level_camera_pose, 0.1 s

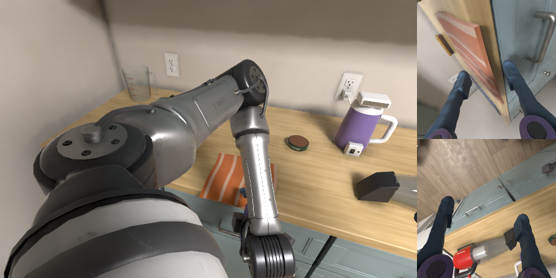R 339 279 136, 0 100 0, -43 0 90, 100. L 95 495 363, -5 50 86, -18 85 -50, 55. Camera 1385, 0 60 80, 100 0 0
R585570284500600500457500590100 L524624341495550586482585450055

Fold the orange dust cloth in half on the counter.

L524624341494550586482585450015
